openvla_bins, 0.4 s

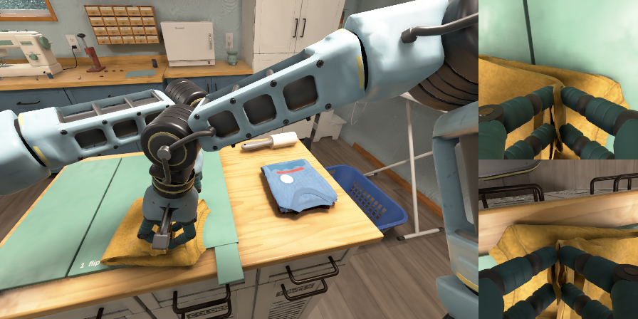R -135 145 365, -26 79 56, -96 -14 -24, 0, tips 18 -7 129, 19 8 129, -19 8 129, -19 -8 129. L -143 76 455, -25 79 55, 96 13 24, 0, tips 18 9 129, 19 -7 129, -19 -9 129, -19 8 129. Base. Camera 1253, 0 -80 -60

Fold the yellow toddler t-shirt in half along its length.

137 132 130 125 117 148 0 128 128 128 128 128 128 128 128 128 128 128 128 139 132 130 125 115 149 0 128 128 128 128 128 128 128 128 128 128 128 128 128 128 128
